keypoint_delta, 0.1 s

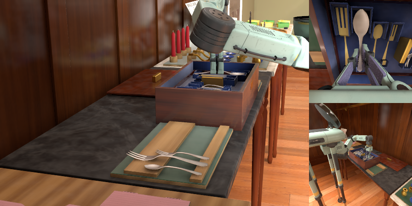R 209 315 1486, 1 100 0, -30 0 -95, 7. Base. Camera 1197, -1 28 96, 100 2 0

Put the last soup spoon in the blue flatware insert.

R500505500498501493502501506
